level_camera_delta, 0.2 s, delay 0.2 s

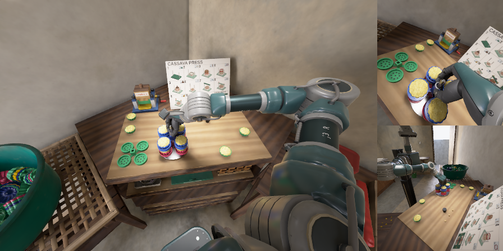R -74 420 363, -21 97 -12, -48 0 88, 16, tips 16 32 124, 23 64 125, 6 62 125, -10 43 56, -22 41 51. Base. Head -28 46. Camera 554, 0 72 69, 100 0 0

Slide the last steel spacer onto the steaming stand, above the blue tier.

R500504500500500500504t500497500i500502500m500502500r500500500l500500500 B500500500 E500500
